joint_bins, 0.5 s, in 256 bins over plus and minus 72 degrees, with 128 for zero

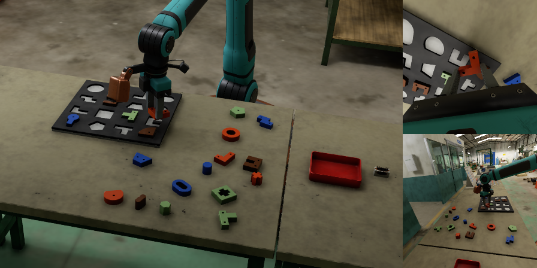R joints 23 6 100 0 74 32, 660 -256 74, 0 0 -100, 82 57 0, 47. Camera 2238 -70 1040, -84 -2 -55, -7 100 6

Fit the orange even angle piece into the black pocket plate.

143 116 142 128 126 60 87
